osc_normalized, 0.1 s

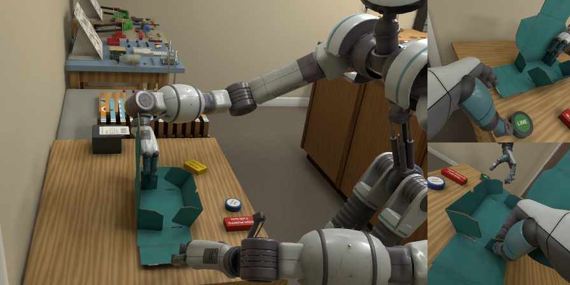R 782 -115 855, -6 10 -99, 4 99 10, 0, tips 21 48 152, 25 64 155, 9 56 78. L 689 324 863, -23 -64 -73, -95 30 4, 98, tips 21 1 153, 30 -116 155, 6 -119 154. Base. Camera 950 1169 1610, -25 -87 -43, -97 24 9

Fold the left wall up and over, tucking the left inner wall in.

[-0.001, -0.016, 0.000, 0.049, -0.004, -0.009, 1.00, 0.000, 0.000, 0.000, 0.000, 0.000, 0.000, 0.000, 0.000, 0.000, -0.004, 0.000, -0.002, 0.014, 0.001, -0.002, -0.62, 0.000, 0.000, 0.000, 0.000, 0.000, 0.000, 0.000, 0.000, 0.000, 0.000, 0.000, 0.000]
